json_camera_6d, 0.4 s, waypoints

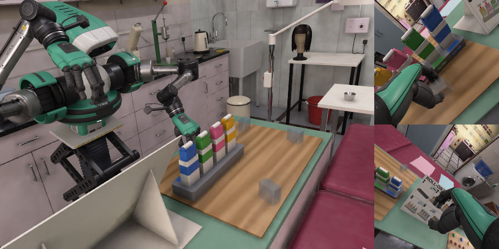R -240 -69 670, 9 91 40, 79 18 -59, 38, tips 15 20 125, 24 73 125, 6 73 126, -10 41 66, -21 39 59. L -1 97 1002, 9 91 40, -63 -26 73, 28, tips 15 -26 124, 23 -69 125, 6 -69 125, -10 -40 61, -21 -39 55. Base. Camera 546, -9 -91 -40
{"right": {"position": [-0.240, -0.069, 0.670], "rotation": [0.608, -0.368, 0.703, 0.788, 0.176, -0.590], "gripper": 0.038, "thumb": [0.015, 0.020, 0.125], "index": [0.024, 0.073, 0.125], "middle": [0.006, 0.073, 0.126], "ring": [-0.010, 0.041, 0.066], "little": [-0.021, 0.039, 0.059]}, "left": {"position": [-0.001, 0.097, 1.002], "rotation": [-0.768, 0.323, -0.552, -0.633, -0.257, 0.730], "gripper": 0.028, "thumb": [0.015, -0.026, 0.124], "index": [0.023, -0.069, 0.125], "middle": [0.006, -0.069, 0.125], "ring": [-0.010, -0.040, 0.061], "little": [-0.021, -0.039, 0.055]}, "base": [0.000, 0.000, 0.000]}

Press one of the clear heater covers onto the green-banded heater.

{"right": {"position": [-0.240, -0.069, 0.670], "rotation": [0.608, -0.368, 0.703, 0.788, 0.176, -0.590], "gripper": 0.038, "thumb": [0.015, 0.021, 0.125], "index": [0.023, 0.073, 0.125], "middle": [0.006, 0.073, 0.126], "ring": [-0.010, 0.041, 0.066], "little": [-0.021, 0.039, 0.060]}, "left": {"position": [-0.004, 0.072, 0.991], "rotation": [-0.768, 0.323, -0.552, -0.633, -0.257, 0.730], "gripper": 0.014, "thumb": [0.018, -0.053, 0.114], "index": [0.022, -0.054, 0.121], "middle": [0.005, -0.055, 0.120], "ring": [-0.010, -0.041, 0.058], "little": [-0.021, -0.039, 0.053]}, "base": [0.000, 0.000, 0.000]}
